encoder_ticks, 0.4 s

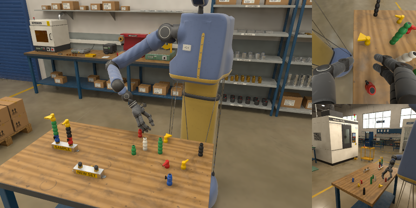R joints 14 59 -38 122 -63 -3 122, 472 -186 88, -4 66 -75, 100 7 0, 55, tips 0 -40 177, 15 37 178, -15 38 178. Torso joints 932. Camera 1694 484 867, -82 -42 -40, -46 89 1
2207,2722,1614,3436,1332,2011,3439,55,0,-40,177,15,37,178,-15,38,178,932

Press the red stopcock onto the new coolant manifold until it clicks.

2128,2842,1692,3454,1430,2073,3496,70,0,-47,177,15,45,178,-15,46,178,932
